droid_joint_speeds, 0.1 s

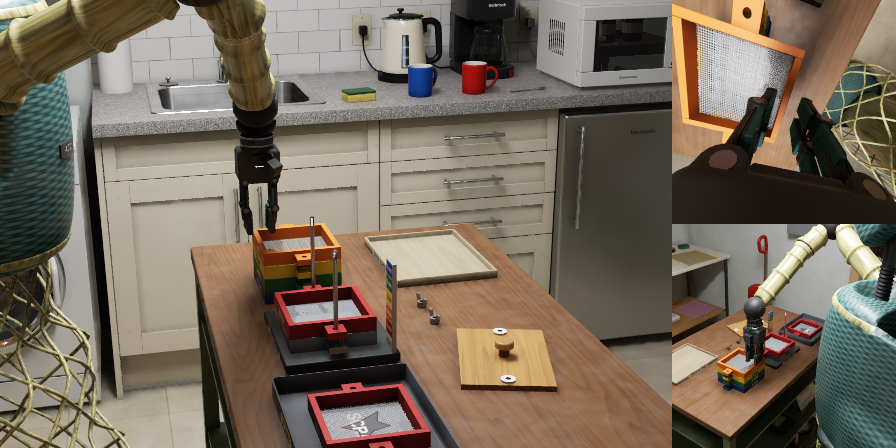R joints 119 10 55 119 105 53 -14, 532 105 144, -1 0 -100, -94 -33 1, 30. Torso joints 681. Base. Camera 900 -1758 771, -11 94 -32, 99 11 -2

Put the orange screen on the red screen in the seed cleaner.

[-0.09, -0.07, -0.07, -0.02, -0.11, -0.08, 0.08, 0.73, -0.001, 0.000, 0.000, 0.00]
